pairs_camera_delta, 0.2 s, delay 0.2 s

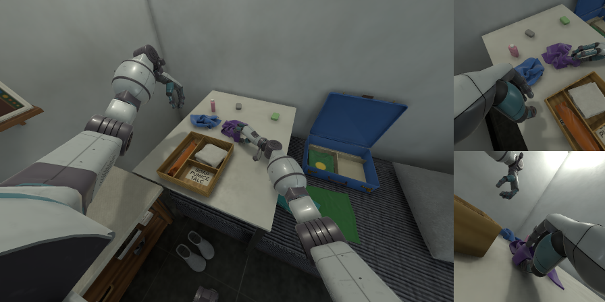R 73 -101 956, -48 -2 88, -41 -88 -24, 35, tips 21 30 153, 30 86 154, 6 86 155. L -283 -260 855, 7 95 30, -49 29 -82, 22, tips 21 -37 153, 30 -79 155, 6 -80 154. Base. Head 22 49. Camera 689, 0 -66 -75

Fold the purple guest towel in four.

R: position x=+0 y=+3 z=-2 grip=-10 thumb thumb_x=+0 thumb_y=+5 thumb_z=+0 index index_x=+0 index_y=-4 index_z=+0 middle middle_x=+0 middle_y=-6 middle_z=+0 | L: position x=+0 y=+0 z=+0 grip=-1 thumb thumb_x=+0 thumb_y=+1 thumb_z=+0 index index_x=+0 index_y=+0 index_z=+0 middle middle_x=+0 middle_y=+0 middle_z=+0 | base forward=+0 left=+0 turn_left=+0.0
